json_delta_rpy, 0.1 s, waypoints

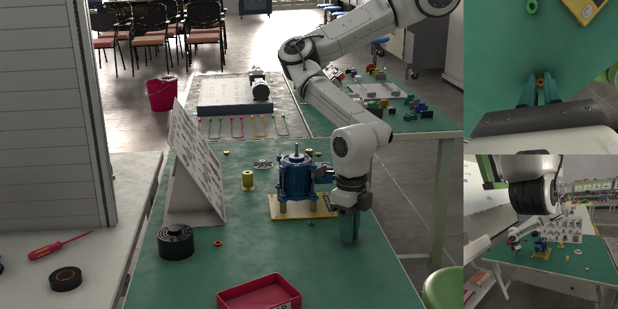R 603 323 751, 0 1 -100, -68 -74 0, 17. Base. Camera 866 1382 1369, 0 -93 -36, -100 2 -5

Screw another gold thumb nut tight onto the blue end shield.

{"arm": {"position": {"x": 4.0, "y": -4.3, "z": 16.6}, "rotation": {"roll": 0.0, "pitch": 0.0, "yaw": 6.0}, "grip": 0.00}, "base": {"forward": 0.0, "left": -0.3, "turn_left": 0.0}}
